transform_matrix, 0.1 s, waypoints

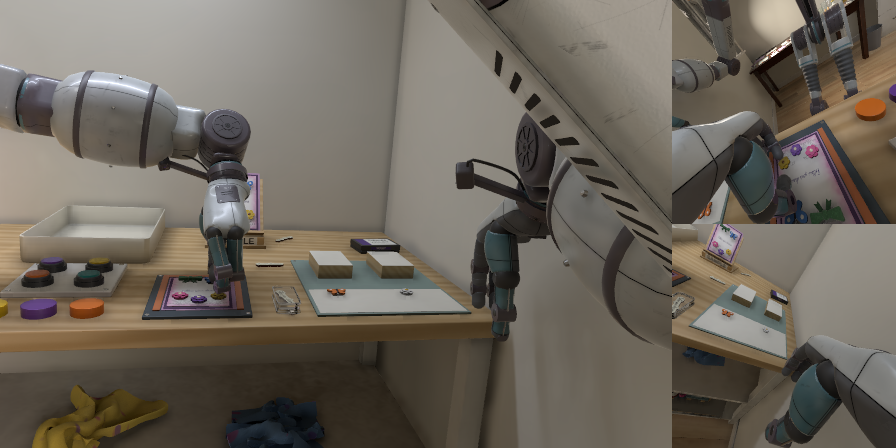R 536 -425 52, 1 0 -100, 99 12 1, 79, tips 22 8 153, 30 108 154, 6 108 154. L 567 -23 15, -2 -2 -100, 83 56 -3, 15, tips 24 -34 133, 26 -83 136, 9 -54 93. Base. Camera -132 -341 279, 96 20 -20, 21 -97 7
right matrix: -0.124 0.992 0.009 0.536 0.992 0.124 -0.001 -0.425 -0.002 0.009 -1.000 0.052; gripper: 0.079; thumb: 0.022 0.008 0.153; index: 0.030 0.108 0.154; middle: 0.006 0.108 0.154
left matrix: -0.560 0.829 -0.018 0.567 0.829 0.559 -0.019 -0.023 -0.006 -0.026 -1.000 0.015; gripper: 0.015; thumb: 0.024 -0.034 0.133; index: 0.026 -0.083 0.136; middle: 0.009 -0.054 0.093
base: 0.000 0.000 0.000

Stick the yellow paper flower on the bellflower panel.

right matrix: -0.119 0.993 0.010 0.535 0.993 0.119 -0.003 -0.425 -0.004 0.009 -1.000 0.052; gripper: 0.080; index: 0.030 0.109 0.155; middle: 0.006 0.108 0.155
left matrix: -0.555 0.832 -0.019 0.570 0.832 0.555 -0.016 -0.021 -0.003 -0.024 -1.000 0.007; index: 0.026 -0.083 0.135; middle: 0.009 -0.054 0.092
